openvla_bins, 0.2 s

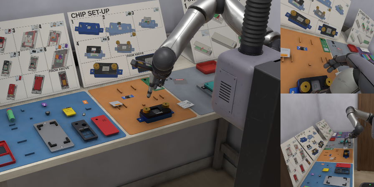R 38 -12 1596, -28 81 52, 27 -46 85, 52, tips 12 7 104, 20 72 105, 6 72 105, -8 34 55. Base. Camera 872, 4 -88 -48

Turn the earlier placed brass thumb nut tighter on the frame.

132 115 119 138 109 136 220 128 121 128 128 135 128 127 135 128 128 128 128 128 128 128
